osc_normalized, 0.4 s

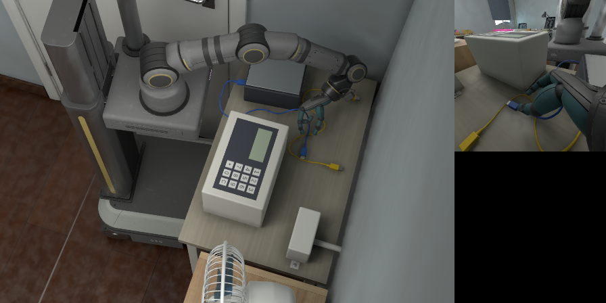R 495 -45 60, 4 -73 -68, -100 -6 0, 13, tips 13 21 105, 13 58 106, 5 37 62. Base. Camera 405 -936 1742, -7 42 -90, 99 16 0

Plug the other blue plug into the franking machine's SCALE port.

[-0.001, -0.001, -0.012, 0.005, 0.001, -0.013, 0.68, 0.000, 0.000, 0.000, 0.000, 0.000, 0.000, 0.000, 0.000, 0.000, 0.000, 0.000, 0.000]
